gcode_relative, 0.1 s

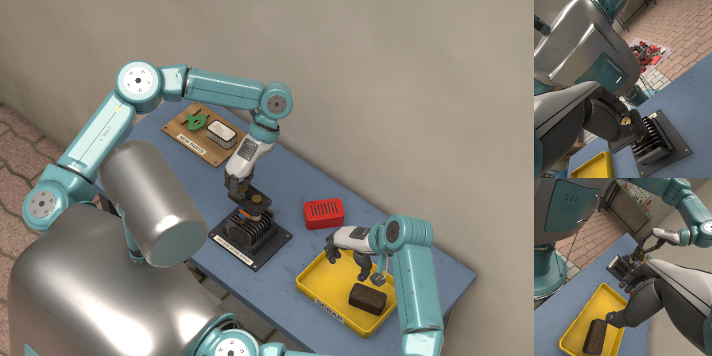R 438 -228 183, 0 1 -100, -1 100 1, 53, tips 15 13 125, 21 81 125, 4 80 126. L 455 75 166, 1 0 -100, 100 8 1, 13, tips 15 -31 124, 21 -58 125, 4 -59 125. Base. Camera -411 -739 1680, 48 41 -78, 66 -75 1

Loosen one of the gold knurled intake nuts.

T1 G91 G1 X0.0 Y0.0 Z0.0 A0.0 B0.0 C0.0 S53.2
T2 G91 G1 X-0.4 Y-0.5 Z-0.2 A0.1 B-0.1 C12.4 S0.6
T2 M100 (thumb) -0.1 -2.3 -1.3
T2 M100 (index) -0.1 1.5 -0.5
T2 M100 (middle) 0.2 1.3 -1.0
